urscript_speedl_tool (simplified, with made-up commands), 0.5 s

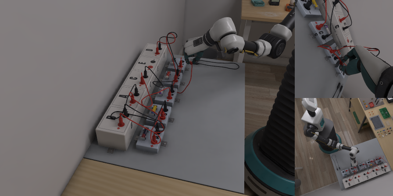R 184 634 1044, 0 91 41, -100 0 0, 2, tips 16 35 124, 17 58 126, 6 45 63, -10 42 56, -22 41 51. Base. Camera 1576, -1 63 78, 100 2 0

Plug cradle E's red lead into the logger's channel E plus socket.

speedl(in_tool([0.022, 0.188, -0.106, 0.03, 0.77, 0.17]), a=5)
rq_move(255)
set_thumb([0.000, 0.017, -0.006])
set_index([0.002, -0.019, -0.007])
set_middle([0.000, 0.000, 0.000])
set_ring([0.000, 0.000, 0.000])
set_little([0.000, 0.000, 0.000])
set_base([0.000, 0.000, 0.000])
